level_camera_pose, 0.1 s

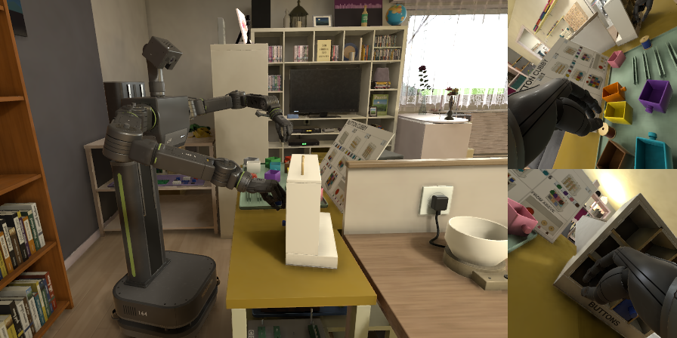R 72 354 835, 49 87 -8, 85 -50 -15, 6, tips 13 30 105, 20 48 106, 5 49 105, -8 34 56, -18 33 50. L 132 247 1351, 8 99 -12, -57 14 81, 6, tips 12 -31 104, 20 -48 105, 5 -49 105, -8 -34 55, -18 -33 50. Base. Camera 1200, -1 27 96, 100 2 0
R518588459549587492585450485006t500500500i500500500m500500500r500500500l500500500 L533562588508599488443514581006t500500500i500500500m500500500r500500500l500500500 B500500500

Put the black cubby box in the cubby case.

R517588459549587492585450485009t499497500i500503500m500503500 L533562588508599488443514581005
